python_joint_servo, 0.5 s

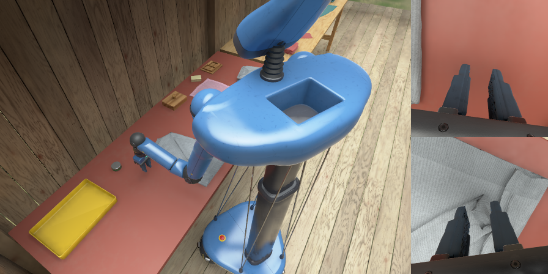R joints -51 6 108 8 -110 -5, 304 107 884, -6 13 -99, -85 51 12, 29. L joints 32 10 104 0 -115 -6, 425 427 891, 0 0 -100, -44 90 0, 27. Torso joints 704. Base. Camera -513 572 2055, 60 -34 -73, -52 -85 -3
right.servo_j([-0.892, 0.100, 1.886, 0.136, -1.923, -0.080])
right.gripper.move(0.029)
left.servo_j([0.551, 0.178, 1.818, 0.001, -2.000, -0.097])
left.gripper.move(0.027)
torso.move(0.704)
base.move(0.000, 0.000, 0.000)

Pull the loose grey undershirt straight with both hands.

right.servo_j([-0.861, 0.059, 1.931, 0.096, -1.954, 0.004])
left.servo_j([0.393, 0.220, 1.763, 0.001, -1.986, 0.087])
